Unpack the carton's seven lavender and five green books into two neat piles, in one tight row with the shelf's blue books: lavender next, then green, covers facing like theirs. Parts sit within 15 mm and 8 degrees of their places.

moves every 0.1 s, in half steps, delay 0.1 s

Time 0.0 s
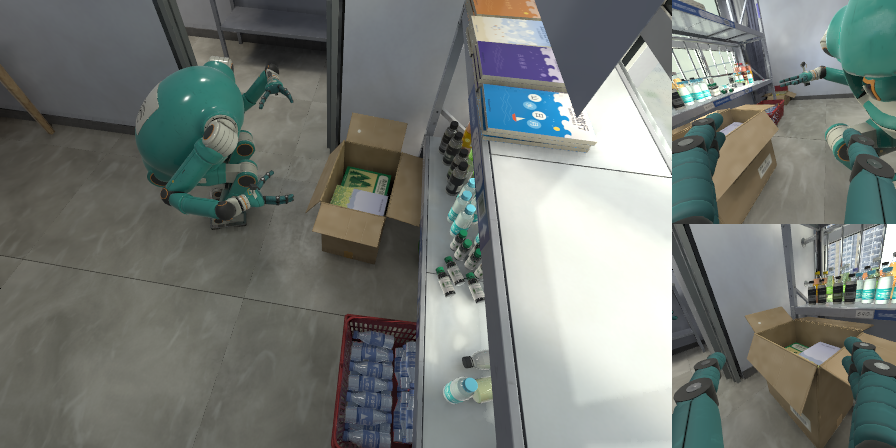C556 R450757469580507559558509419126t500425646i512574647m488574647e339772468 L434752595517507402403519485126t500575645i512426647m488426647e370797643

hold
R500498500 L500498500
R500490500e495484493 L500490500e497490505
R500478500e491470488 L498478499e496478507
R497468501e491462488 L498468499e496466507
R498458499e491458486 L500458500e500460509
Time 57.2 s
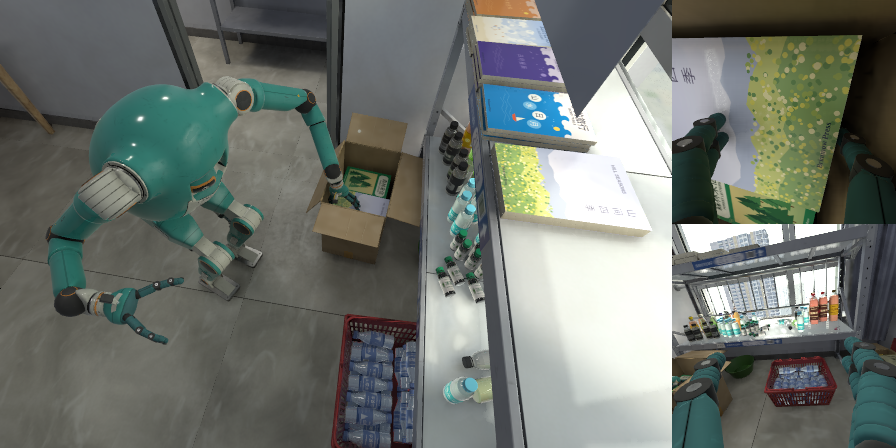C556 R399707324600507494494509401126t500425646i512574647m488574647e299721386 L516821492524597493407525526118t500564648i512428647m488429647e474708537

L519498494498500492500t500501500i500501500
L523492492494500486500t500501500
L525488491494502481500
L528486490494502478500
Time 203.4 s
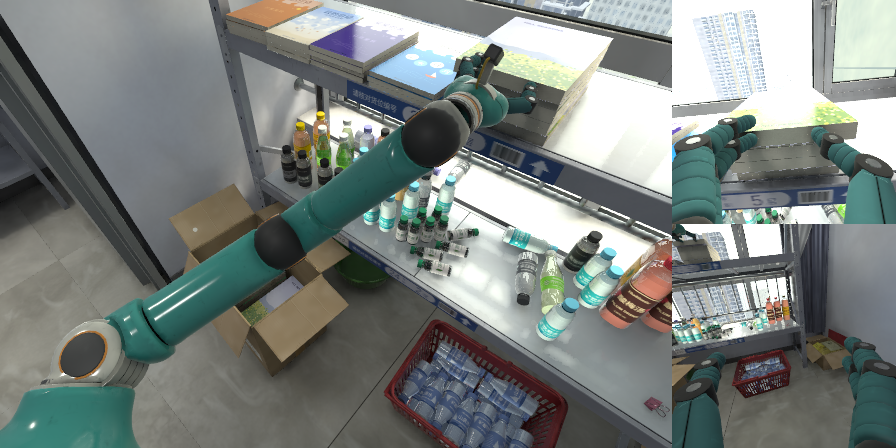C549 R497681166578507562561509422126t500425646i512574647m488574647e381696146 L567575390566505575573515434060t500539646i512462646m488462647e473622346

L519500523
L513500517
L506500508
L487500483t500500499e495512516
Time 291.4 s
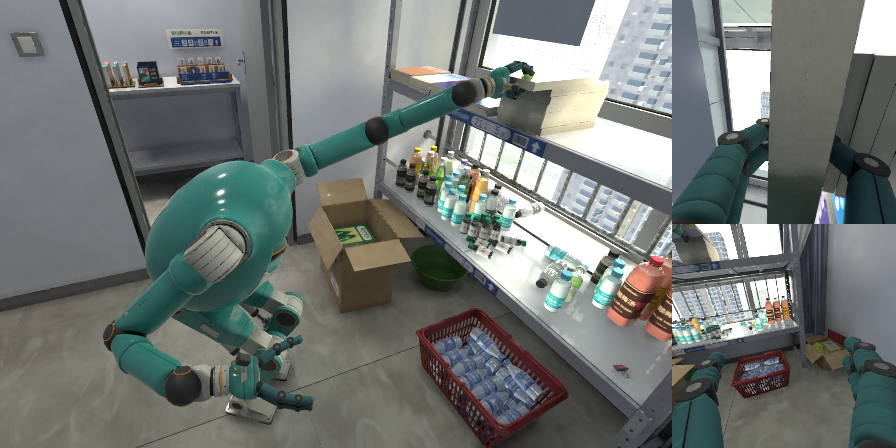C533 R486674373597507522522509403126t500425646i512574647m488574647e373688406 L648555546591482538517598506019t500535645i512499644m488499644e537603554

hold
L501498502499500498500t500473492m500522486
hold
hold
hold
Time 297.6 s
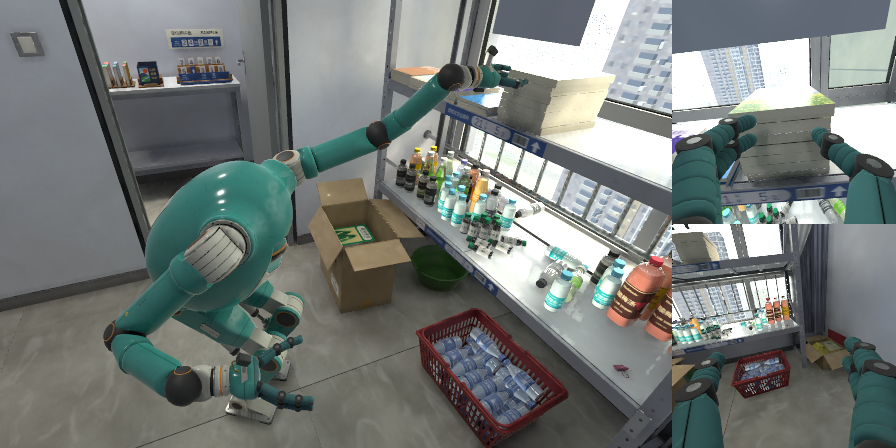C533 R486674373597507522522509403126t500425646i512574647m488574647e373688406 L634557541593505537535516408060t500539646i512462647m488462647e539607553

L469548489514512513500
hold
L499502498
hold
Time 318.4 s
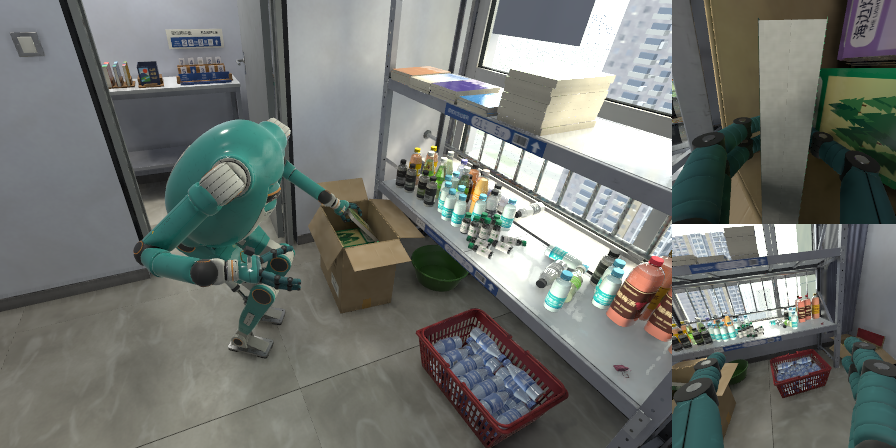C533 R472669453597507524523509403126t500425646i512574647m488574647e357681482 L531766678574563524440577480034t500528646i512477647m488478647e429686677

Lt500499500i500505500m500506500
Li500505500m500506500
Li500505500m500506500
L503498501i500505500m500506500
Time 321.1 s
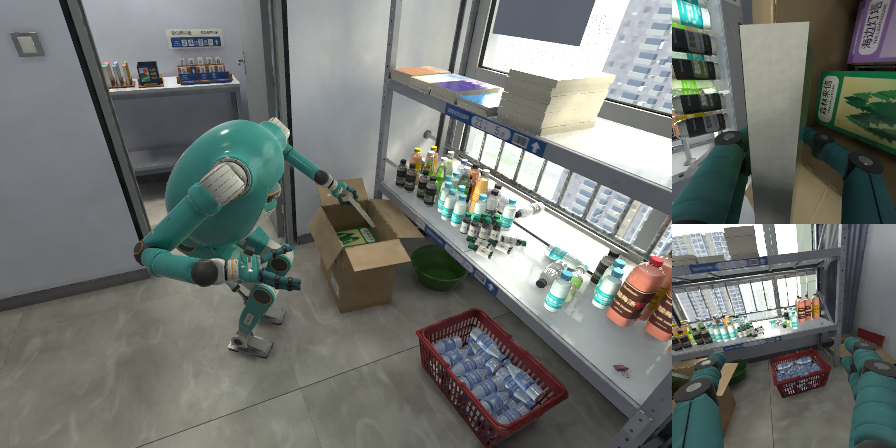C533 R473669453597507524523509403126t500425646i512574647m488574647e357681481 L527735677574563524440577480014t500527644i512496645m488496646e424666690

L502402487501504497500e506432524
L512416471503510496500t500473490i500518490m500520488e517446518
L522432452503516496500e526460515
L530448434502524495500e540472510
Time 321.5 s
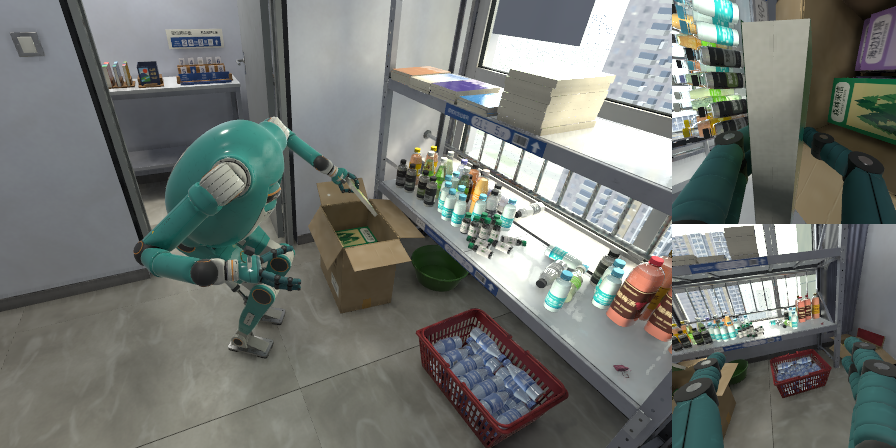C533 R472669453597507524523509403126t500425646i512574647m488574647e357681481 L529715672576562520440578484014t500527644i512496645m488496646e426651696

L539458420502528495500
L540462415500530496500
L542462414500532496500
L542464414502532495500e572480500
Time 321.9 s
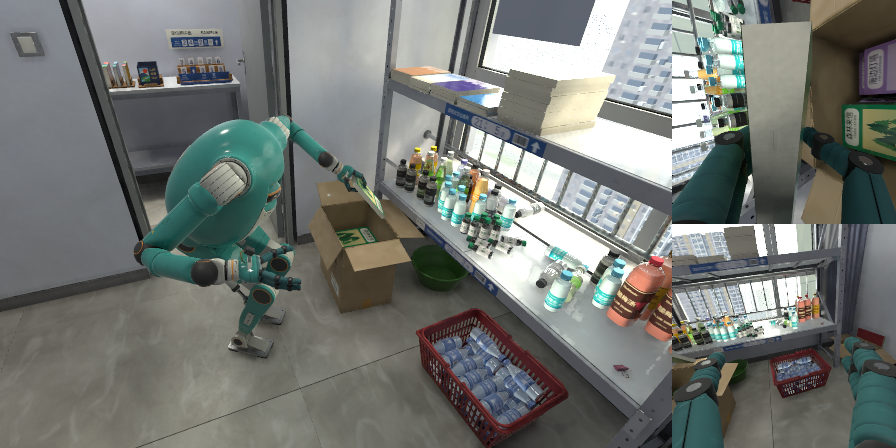C533 R473669453597507524523509403126t500425646i512574647m488574647e357681482 L539705652580560500440580499014t500527644i512496645m488496646e441645698

L542462414500530496500e580472496
L540462415500530496500
L541462416500532496500
L543462415500532496500
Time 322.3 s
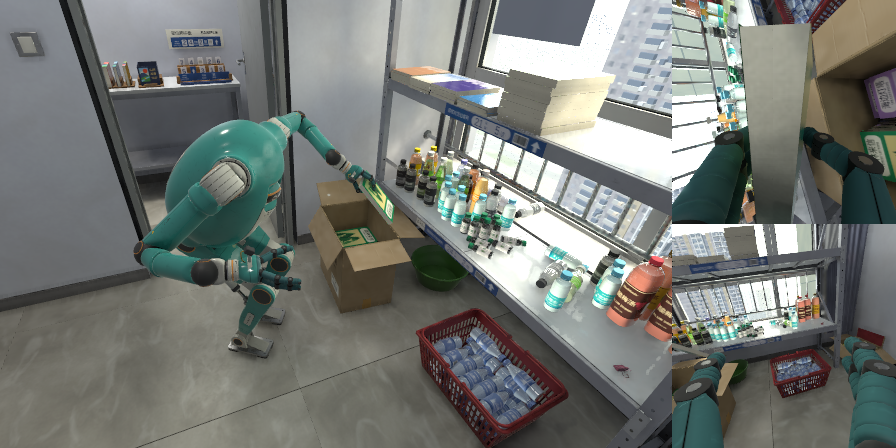C533 R473669453597507524523509403126t500425646i512574647m488574647e357681481 L548699634580558484443582511014t500527644i512496645m488496646e454640698

L543462415500530496500
L543462415498530496500
L543462415498530496500
L543462415498532496500
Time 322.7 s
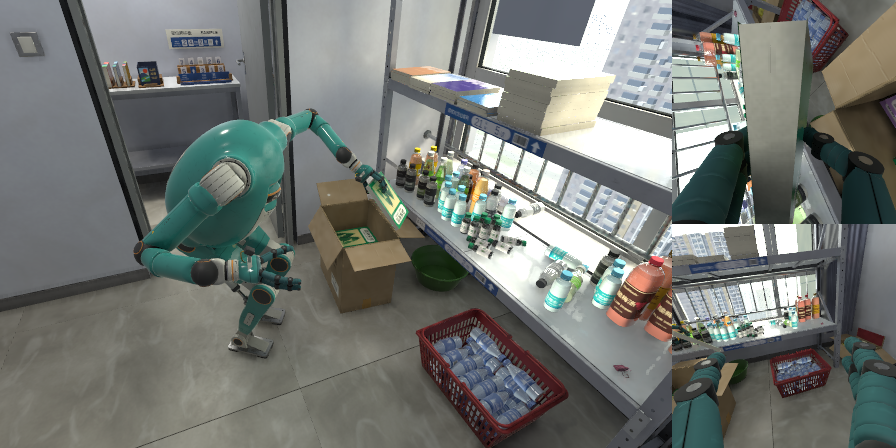C533 R473669453597507524523509403126t500425646i512574647m488574647e357681481 L557691614575556465449583523014t500527644i512496645m488496646e470636694

L541464416498532496500
L529472444499520498500
L510486476499508498500
hold
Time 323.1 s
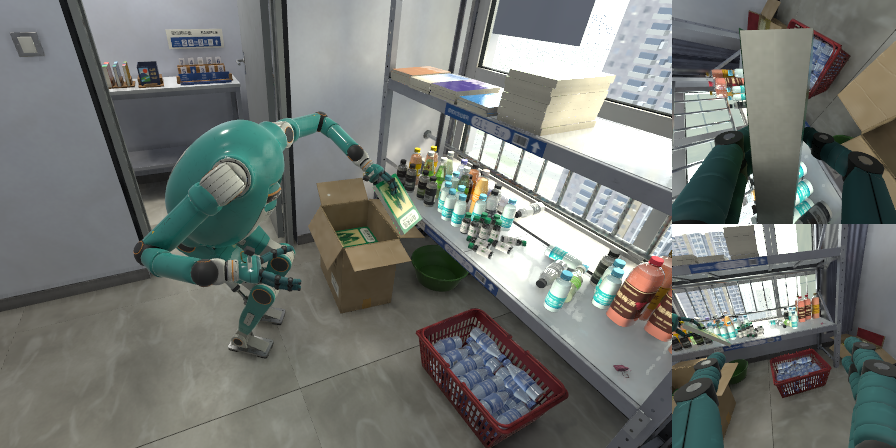C533 R473669453597507524523509403126t500425646i512574647m488574647e357681481 L564685599568555452455584532014t500527644i512496645m488496646e482638688

hold
hold
B501498499
L500496500499500498500m500521487 B503495496
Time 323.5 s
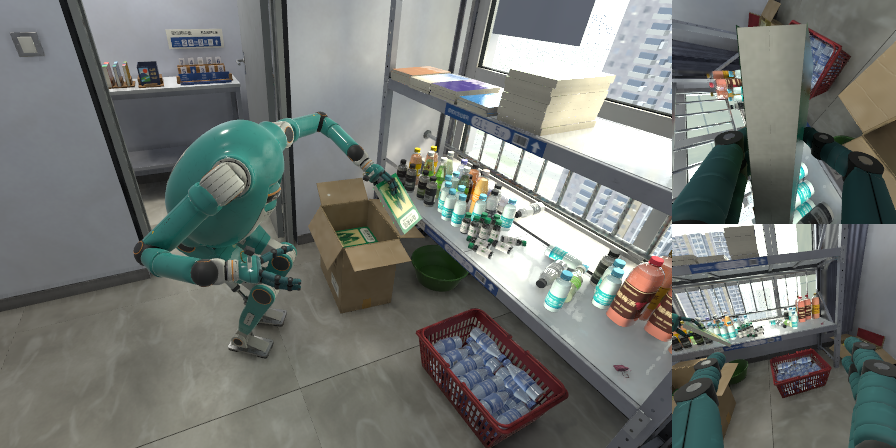C533 R472669453597507524523509403126t500425646i512574647m488574647e357681481 L564685599568554451456584531014t500527644i512495645m488496646e482638688

B506491493
B508487490
B510483487
B512479485
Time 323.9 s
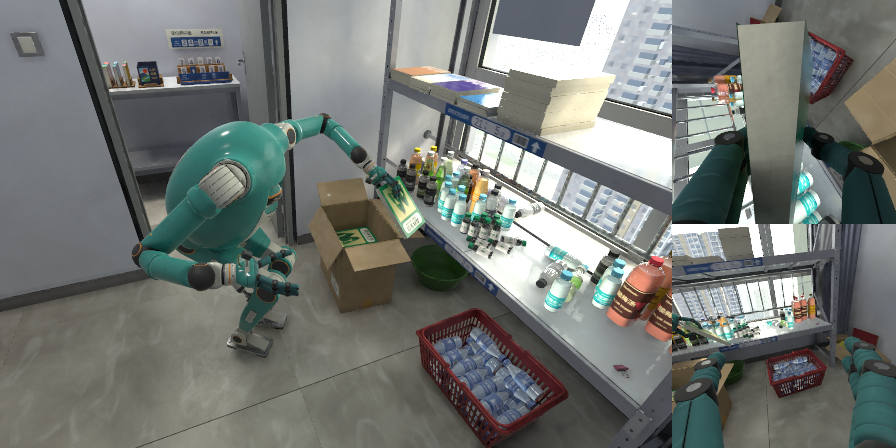C533 R471669445597507521520509402126t500425646i512574647m488574647e357681477 L568685589567554449457584533014t500527644i512495645m488496646e488638680

B515476482
B516473480
B518470478
B519467476
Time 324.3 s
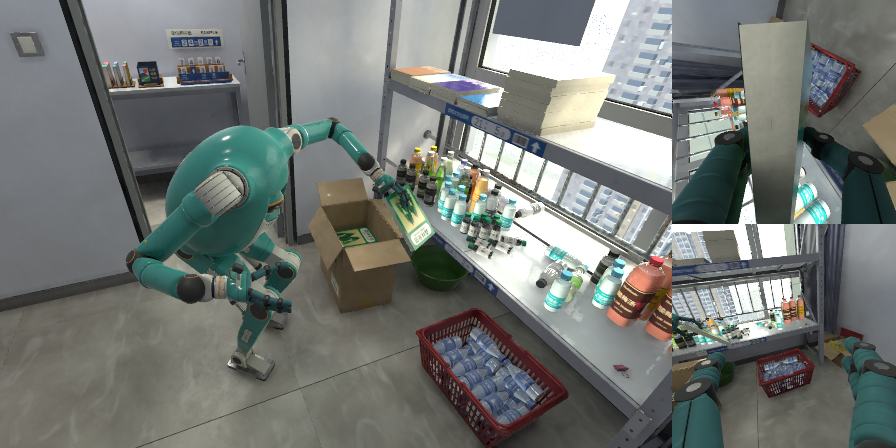C533 R469669431598507516515509402126t500425646i512574647m488574647e357681470 L573685569564554446459584535014t500527644i512496645m488496646e497638667

B520466474
B521464473
B522463473
B522462472
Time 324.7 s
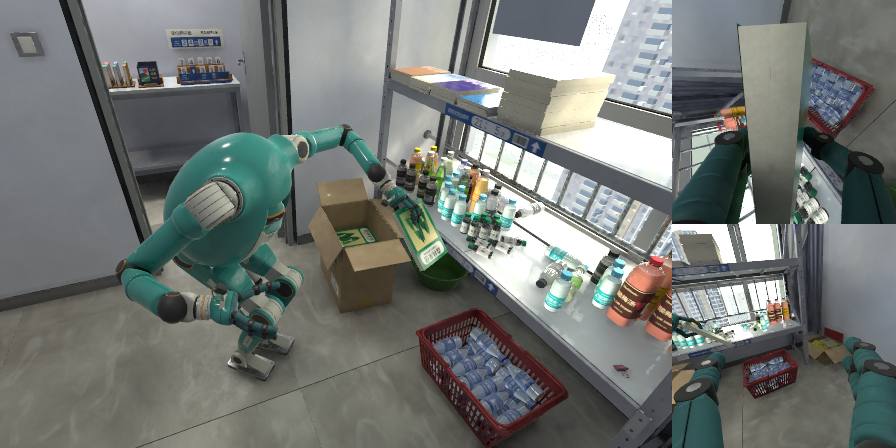C533 R464669409599507508507509401126t500425646i512574647m488574647e355681458 L579685539560554441461584538014t500527644i512496645m488496646e510639643

B522462471
B522462472
B522463472
B521464473
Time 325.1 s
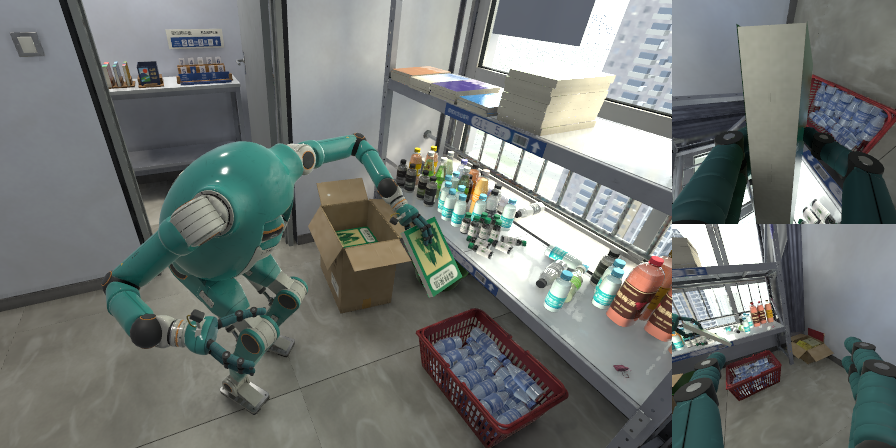C533 R457669386600507499499509400126t500425646i512574647m488574647e353681444 L583685506554554436465584541014t500527644i512496645m488496646e523639615

B520465474
B519467476
B518470477
B517472479
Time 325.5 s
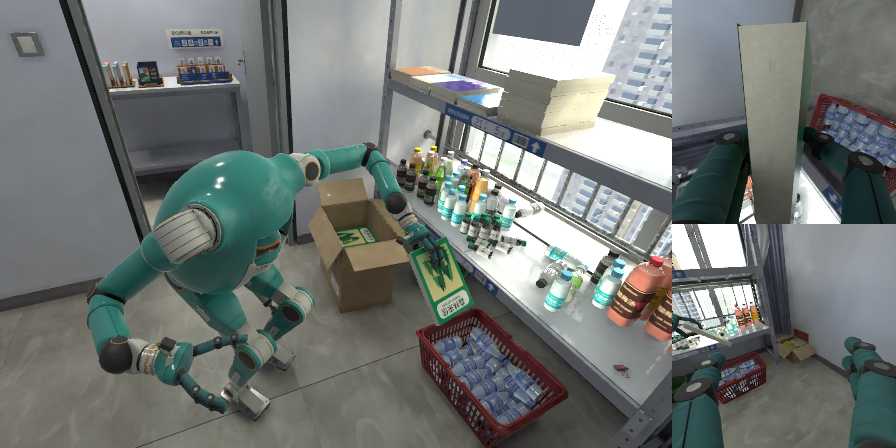C533 R449669366599507491491509401126t500425646i512574647m488574647e349681432 L583685475549554432468584544014t500527644i512495645m488496646e533639589

B515475482
B513479484
B511483486
B508486489
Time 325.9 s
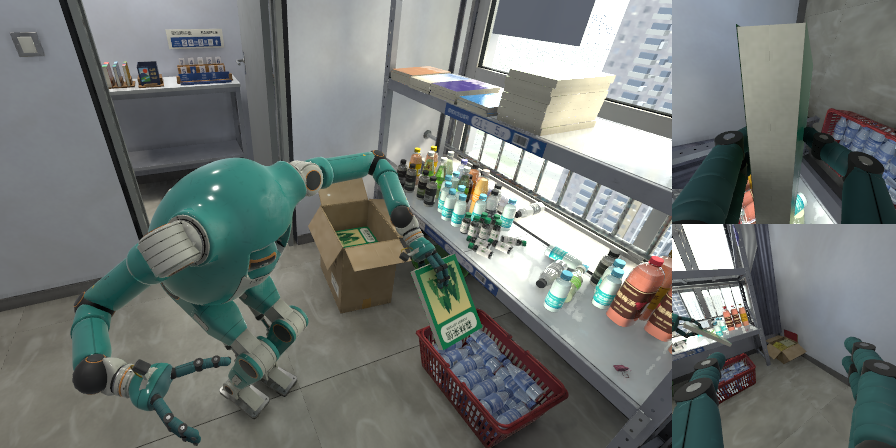C533 R442669353599507486485509401126t500425646i512574647m488574647e346681424 L582685454545554429471584546014t500527644i512496645m488496646e539639569

B506490493
B504494496
hold
hold
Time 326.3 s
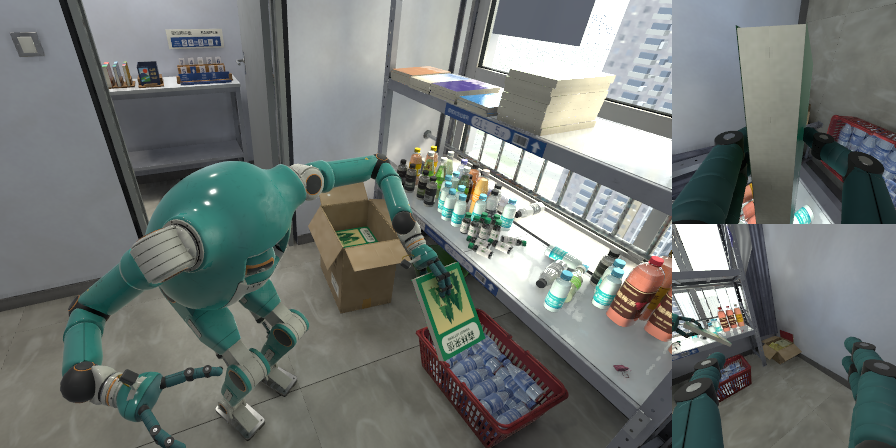C533 R440669348598507484483509402126t500425646i512574647m488574647e345681420 L582685447544554428472584546014t500527644i512495645m488496646e541639561

hold
hold
hold
L510458510493486495500t500474491m500522486
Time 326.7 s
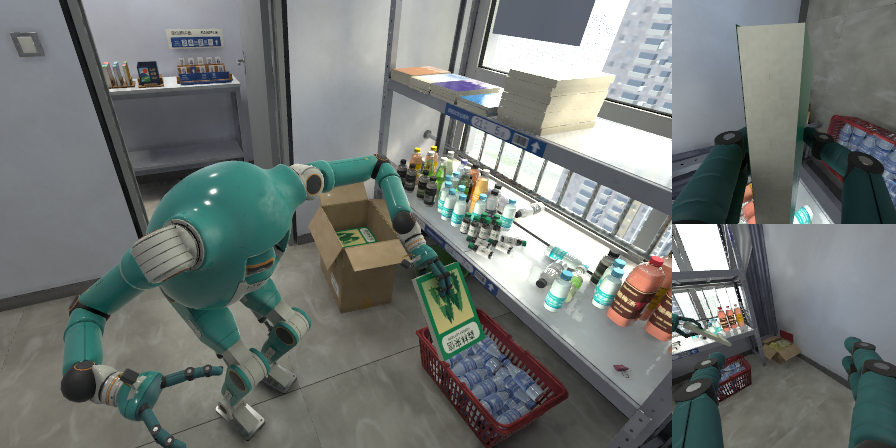C533 R440669348598507484483509402126t500425646i512574647m488574647e345681420 L582685447544554428472584546014t500527644i512495645m488496646e541638561

L520420521488474491500
L524404523484470488500
L524406523484468488500
L525406525486468487500
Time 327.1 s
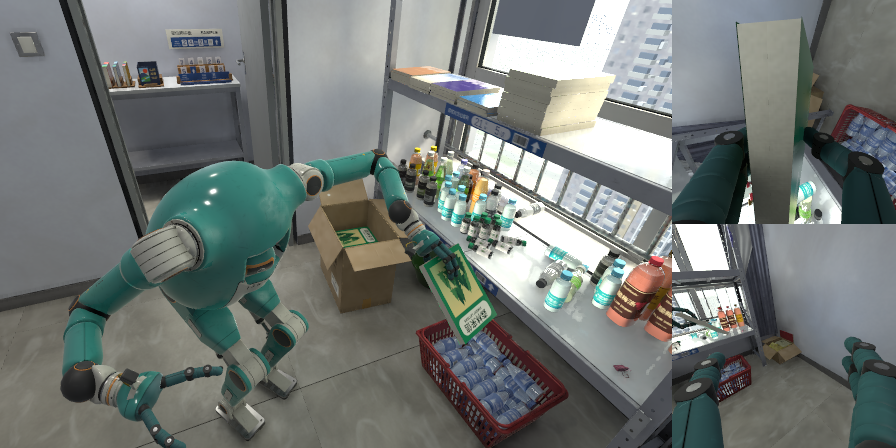C533 R440669348598507484483509402126t500425646i512574647m488574647e345681420 L587669452560546434469589534015t500528645i512496645m488496646e539635563

L524406523488468486500
L524406523489468483500
L526406522489470483500e512490484
L526406522489470483500e516488483
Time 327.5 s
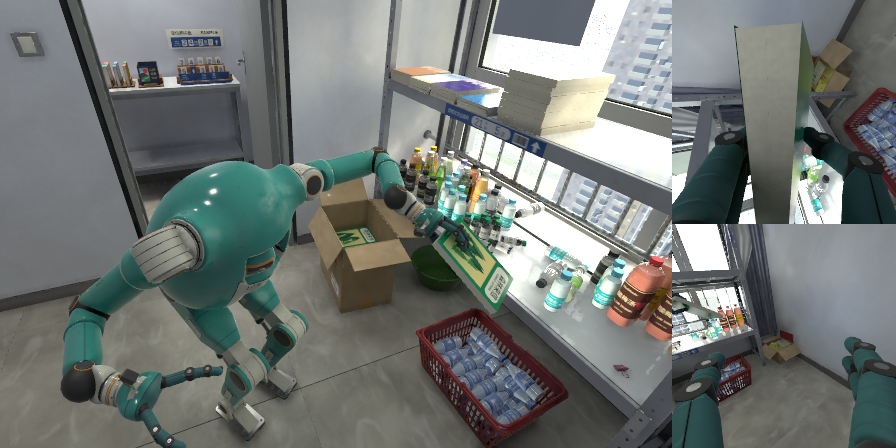C533 R440669348598507484483509402126t500425646i512574647m488574647e345681420 L593649457578534447472594519014t500528645i512496645m488496646e540633563

L525406525491468484500e522498473
L524408523493468483500e527504465
L526408522492468481500e530504454
L526406522492468481500e531504456
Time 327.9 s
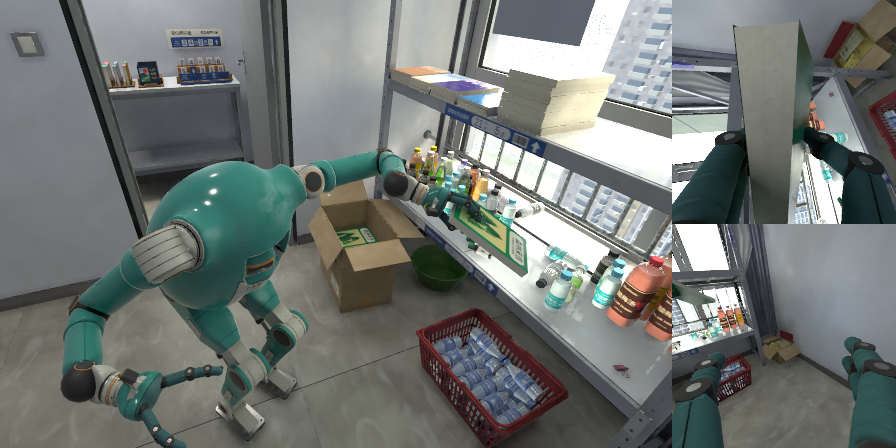C533 R440669348598507484483509402126t500425646i512574647m488574647e345681420 L599629463591522466479598508015t500528645i512496645m488496646e544631557

L526408522495470482500e530500450
L526408522497468481500e531496447
L524406523497468481500e529490444
L524406523499470480500e524484444
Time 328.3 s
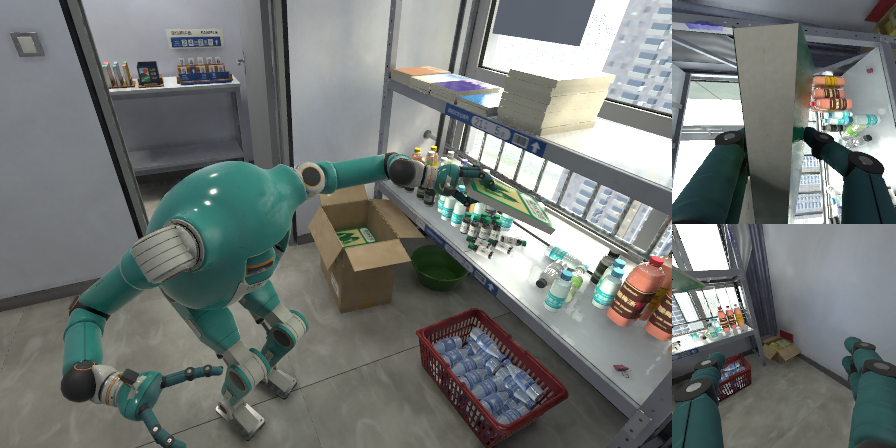C533 R440669348598507484483509402126t500425646i512574647m488574647e345681420 L605609468599510489490600501015t500528645i512496645m488496646e551631546

L526406522499470480500e521478450
L526408522501468481500e519476451
L526408522501468481500e516474450
L526408522501470481500e512468455
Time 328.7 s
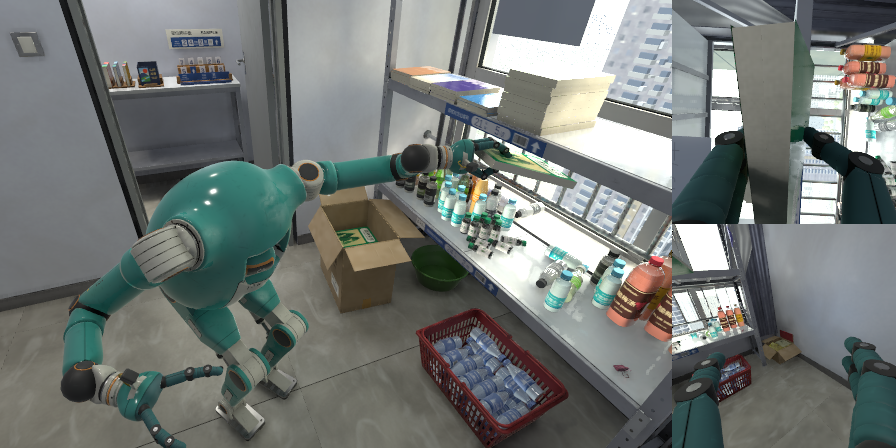C533 R440669348598507484483509402126t500425646i512574647m488574647e345681420 L612589474599498512502600500015t500528645i512496645m488496646e556626534

L525408521503470480500
L522416520504472482500
L518428517506478486500
L514450513503484489500
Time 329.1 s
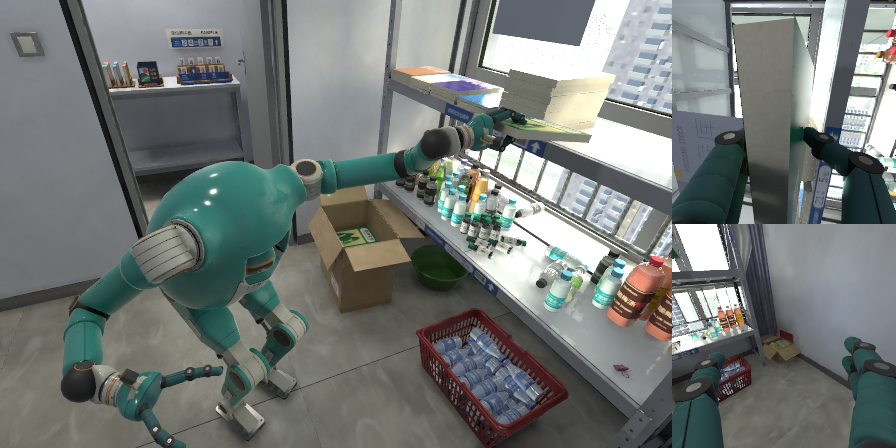C533 R440669348598507484483509402126t500425646i512574647m488574647e345681420 L617570479593486534514599504015t500528645i512495645m488497645e559619523

L507470508502490492500
L504486503
L500492500
hold
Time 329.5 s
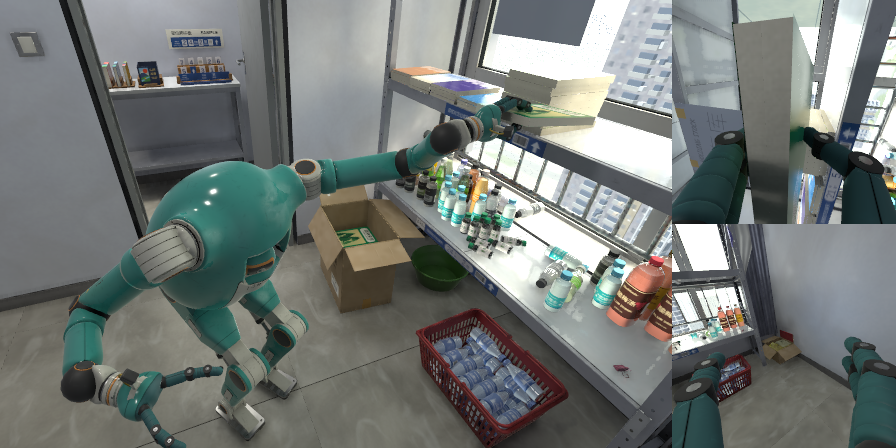C533 R440669348598507484483509402126t500425646i512574647m488574647e345681420 L619564481590482539517598507015t500528645i512495645m488497645e559617519

hold
hold
L500496500503500496500i500519489
hold
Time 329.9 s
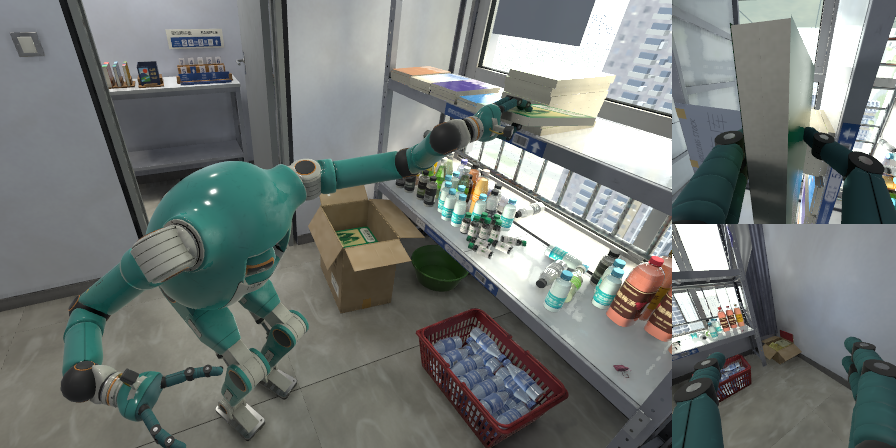C533 R440669348598507484483509402126t500425646i512574647m488574647e345681420 L619564481590482539517598507015t500528645i512495645m488497645e559617519

L498498501
L504502503
L530514513503500496500
L558528528e496516531
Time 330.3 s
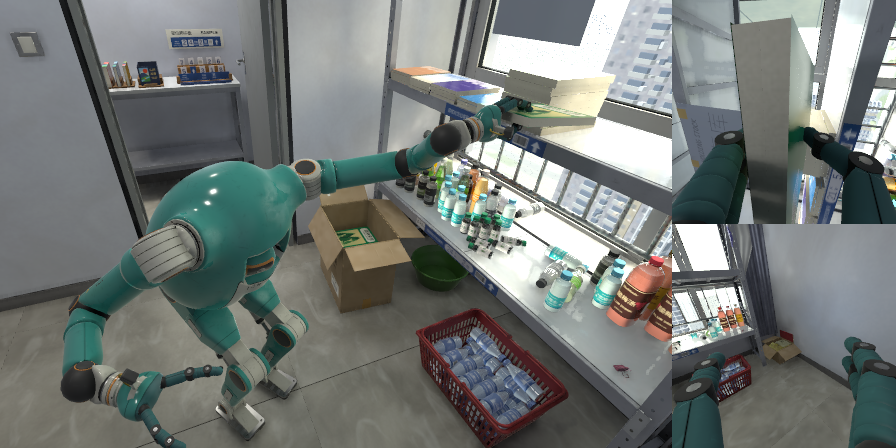C533 R440669348598507484483509402126t500425646i512574647m488574647e345681420 L620565481590481539518598507015t500528645i512495645m488497645e559617520

L571536535503500494500e496516534
L570536533e496516530
L569534531503500494500e496516522
L569534531503500494500e499514514
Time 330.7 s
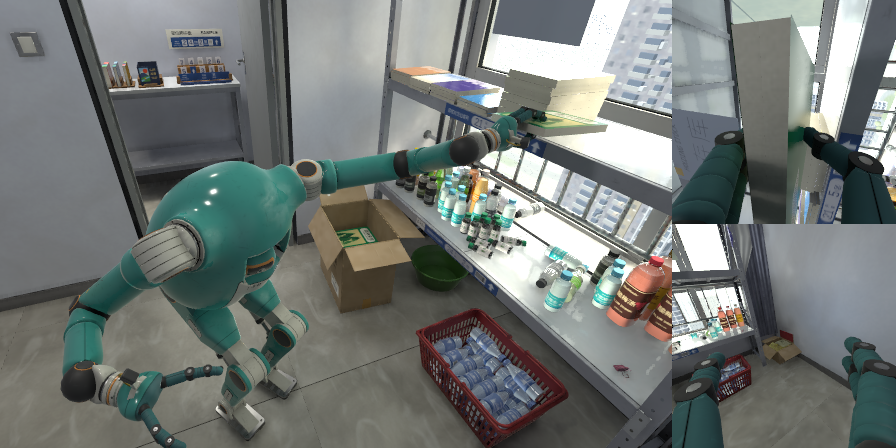C533 R440669348598507484483509402126t500425646i512574647m488574647e345681420 L636573488590478539520598508015t500528645i512495645m488497645e558621526

L567534532
L564530531503500496500
L560526527
L554526523
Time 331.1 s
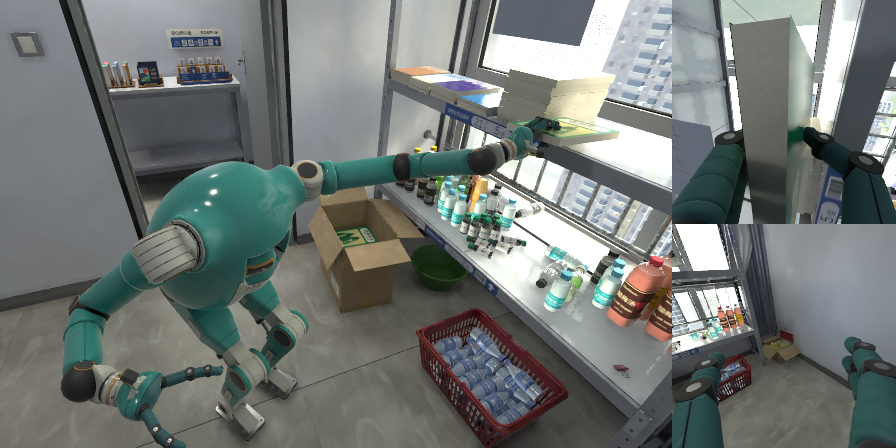C533 R440669348598507484483509402126t500425646i512574647m488574647e345682420 L652582496589476539522597509015t500528645i512495645m488497645e558625528

L548524522500502500500
L542522518
L530522513499500503500
L520522507498500505500
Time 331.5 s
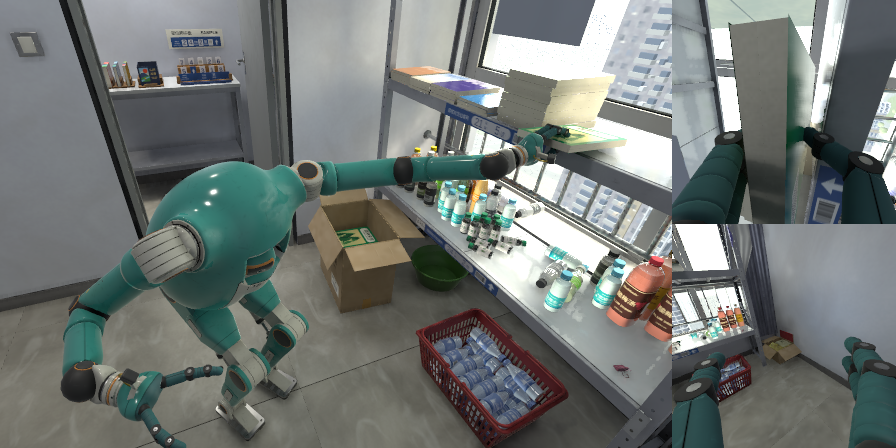C533 R440669348598507484483509402126t500425646i512574647m488574647e345682420 L661588500590478539521597509015t500528645i512495645m488497645e558626526

L510522506498500505500
L505522504497500504500
L501512502499500503500
hold
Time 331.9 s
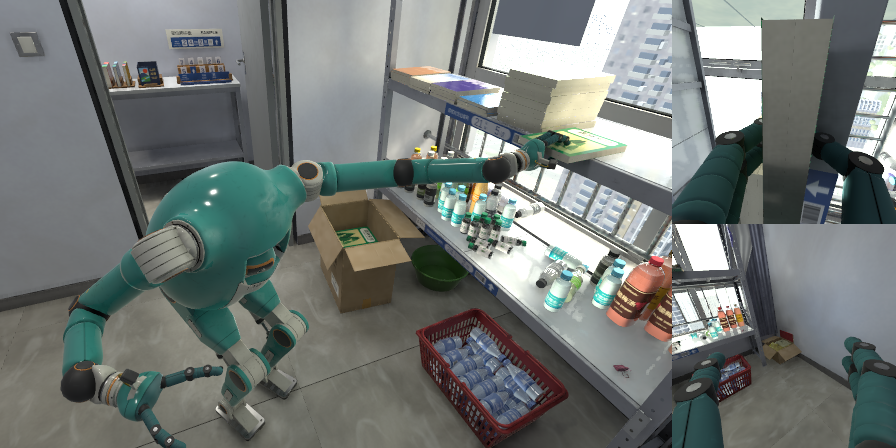C533 R440669348598507484483509402126t500425646i512574647m488574647e345682420 L663593501590482539516598507014t500528645i512497645m488497645e559627526

hold
L500498500
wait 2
L500498500501500497500
Lt500472490i500517490m500520488
L500498500500500500500
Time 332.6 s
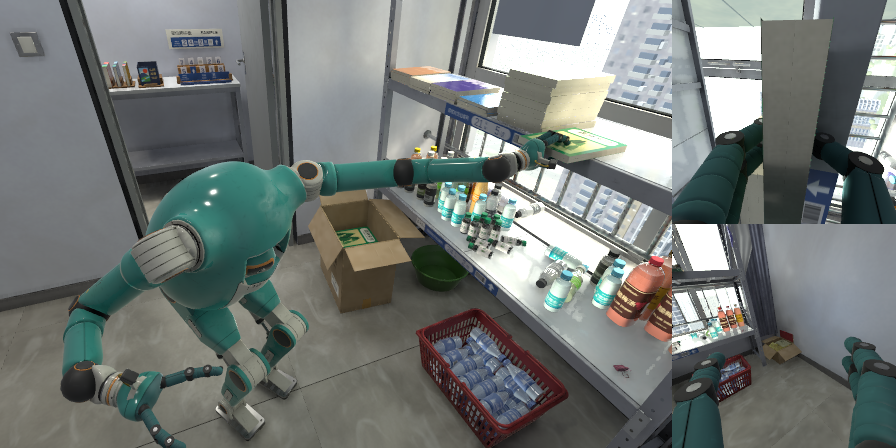C533 R440669348598507484483509402126t500425646i512574647m488574647e345682420 L663593501590482539516598508014t500528645i512497644m488497645e559627526

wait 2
Lt500473491i500516491m500519489
L500500500t500487497i500508496m500510495
L500502500498500501500t500501500i500500501m500500501
L500504500t500501500i500498500m500498500
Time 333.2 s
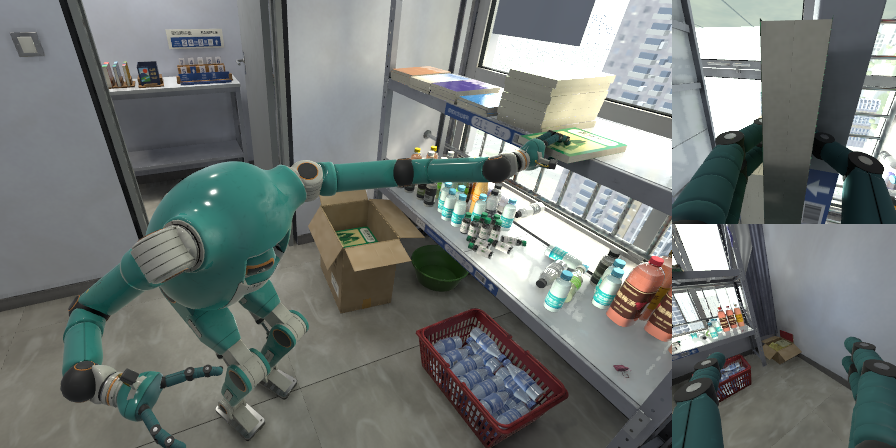C533 R440669348598507484483509402126t500425646i512574647m488574647e345682420 L663593501590483539516599507015t500529645i512496645m488497645e559627526

L500504500t500502500i500497500m500497500
Lt500503500i500497499m500497499
Lt500509500i500485500m500486500
Lt500516500i500473501m500467500
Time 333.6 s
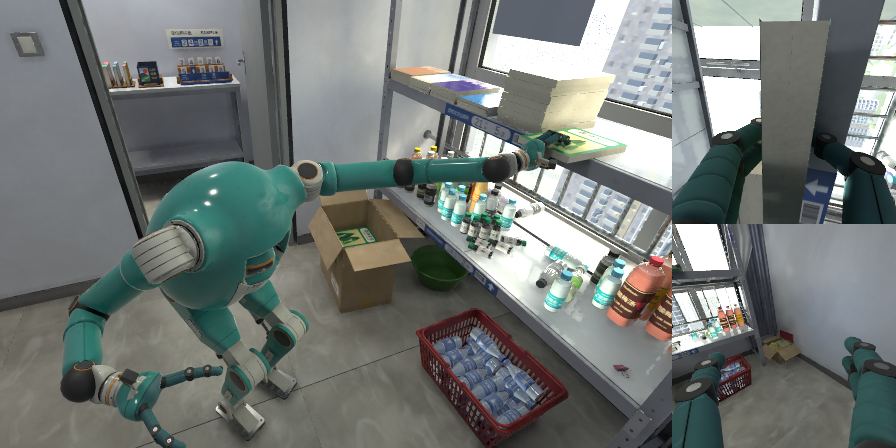C533 R440669348598507484483509402126t500425646i512574647m488574647e345682420 L663593501590483539515599507021t500531645i512493645m488493646e559627526

Lt500514500i500473502m500471501
Lt500507500i500480501
Lt500499500i500490500
L499500498t500496500
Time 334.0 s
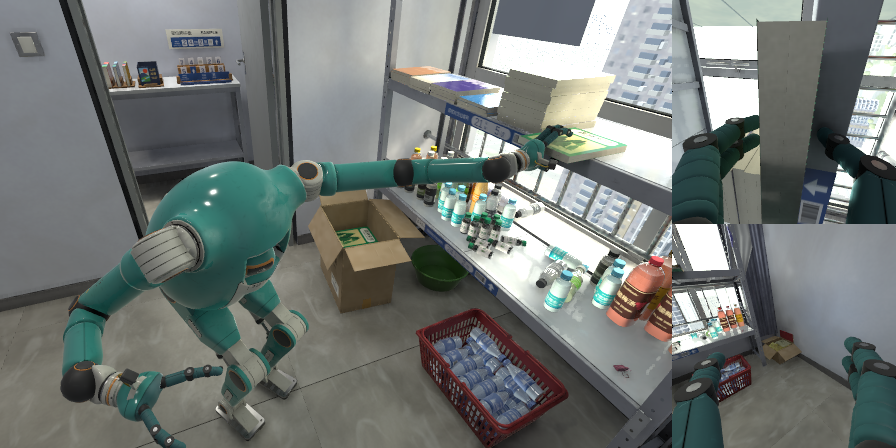C533 R440669348598507484483509402126t500425646i512574647m488574647e345682420 L663593501590483539515599507063t500546645i512466647m488464646e559628526

L497502499t500494500
L491504496t500495500
L480508493498500501500
L465508485497500506500
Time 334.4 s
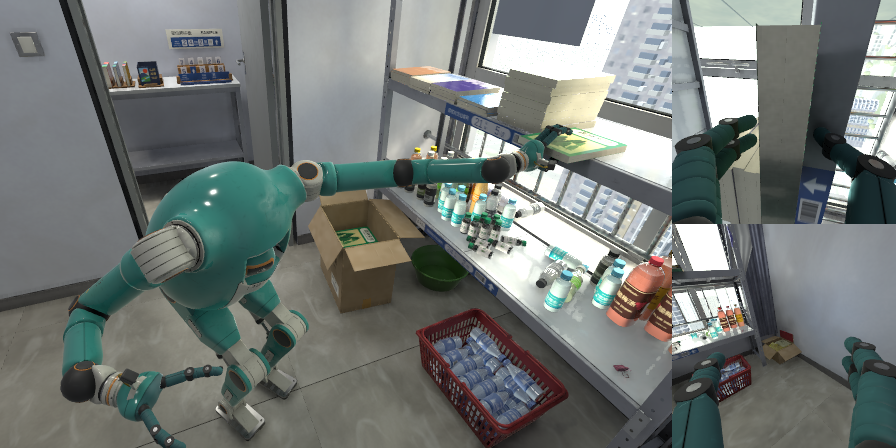C533 R440669348598507484483509402126t500425646i512574647m488574647e345682420 L662594500590483539515599507061t500541645i512462646m488462646e558628526

L449506477495500512500
L438502474492500515500
L433496472491500521500
L435490472491500521500e503482489
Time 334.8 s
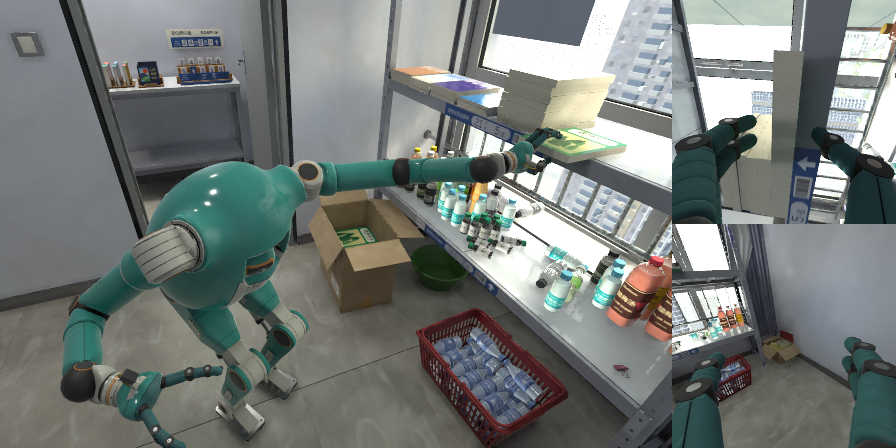C533 R440669348598507484483509402126t500425646i512574647m488574647e345682420 L652595496592492539508600503060t500539645i512462646m488462646e558628529

L440486473492498515500e501482490
L458486482472498499500
L484494491441498479500
L498500496420496466500
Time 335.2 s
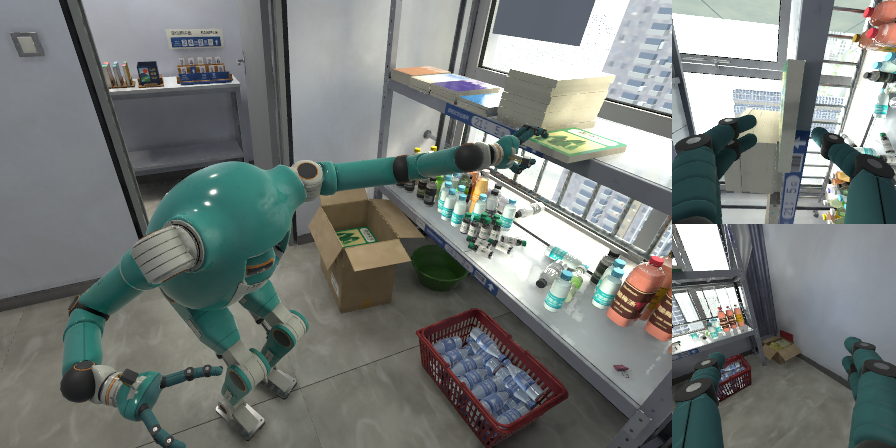C533 R440669348598507484483509402126t500425646i512574647m488574647e345682420 L639592490592504539499600491060t500539645i512462646m488462646e558626527

L502500499410494460500
L500500500407494457500e504534473
L499500498407496457500
L499498498413496461500
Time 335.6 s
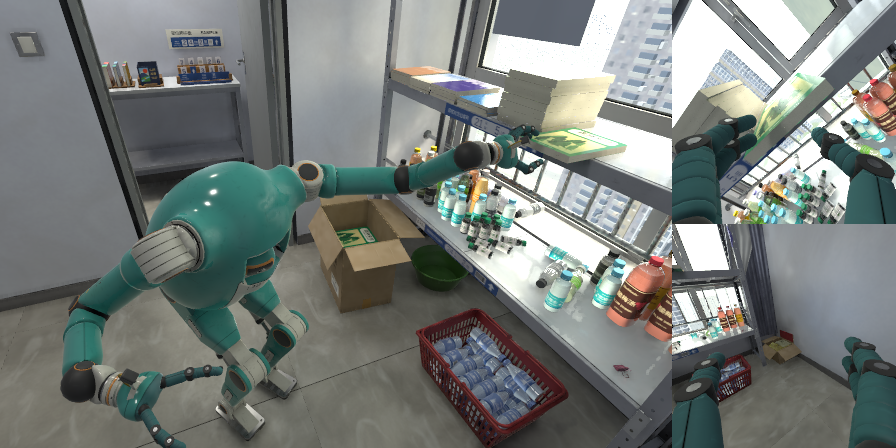C533 R440669348598507484483509402126t500425646i512574647m488574647e345682420 L639593490592506540525569433060t500539645i512462646m488462646e559633521

L500500500426496467500
L508500502451496476500
L520500507e500502496
L530500513e501490506
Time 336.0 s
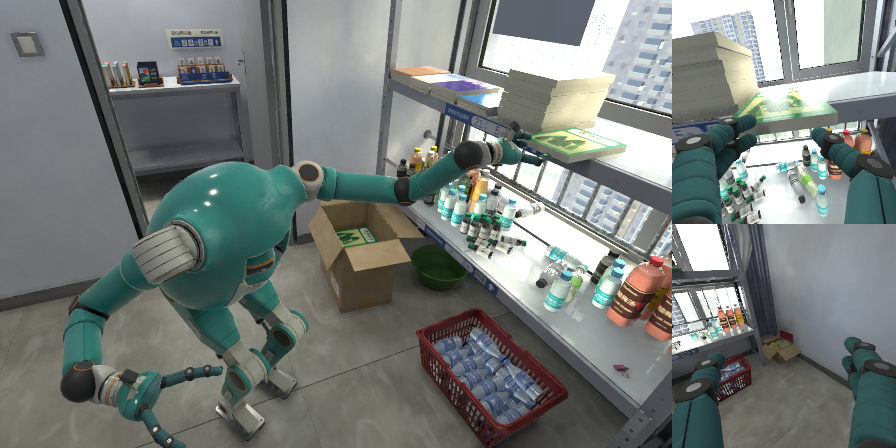C533 R440669348598507484483509402126t500425646i512574647m488574647e345682420 L640592490592506540538517409060t500539645i512462646m488462646e559640515

L539498518500500500500
L547498520
L551498523
L554500525
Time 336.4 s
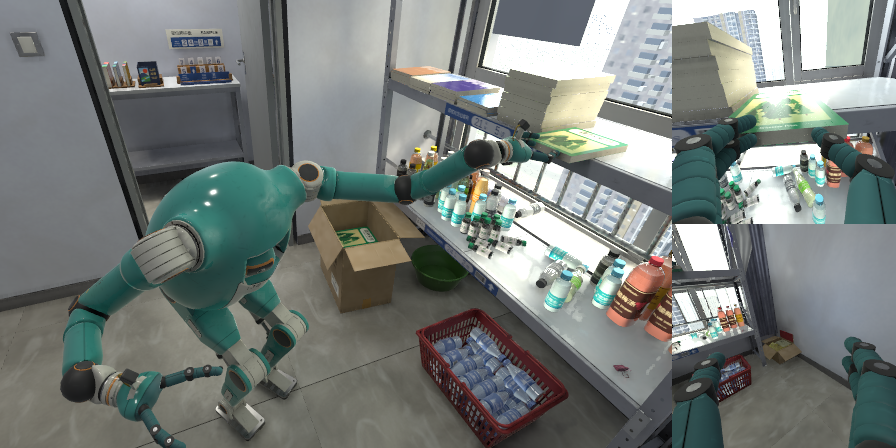C533 R440669348598507484483509402126t500425646i512574647m488574647e345682420 L648592494592505540539515409060t500539645i512462646m488462646e560638515

L554500525
L552500524m500500501
L551500523
L547500520
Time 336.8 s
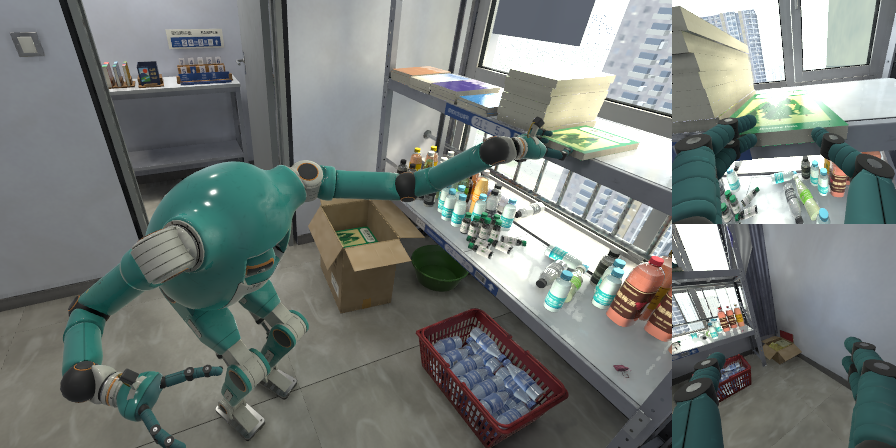C533 R440669348598507484483509402126t500425646i512574647m488574647e345682420 L660592499592505540539515409060t500539645i512462646m488462646e560634513

L542500518
L536500517
L531500515
L521500509
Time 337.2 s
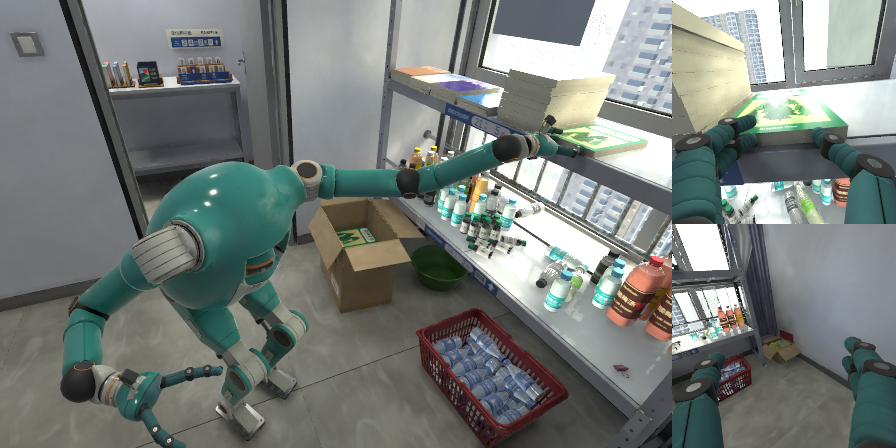C533 R440669348598507484483509402126t500425646i512574647m488574647e345682420 L669592503592505540539515409060t500539645i512462646m488462647e560629510

hold
L478500489e500512516
L439498471e499532528
L418502462500502500500e498540530
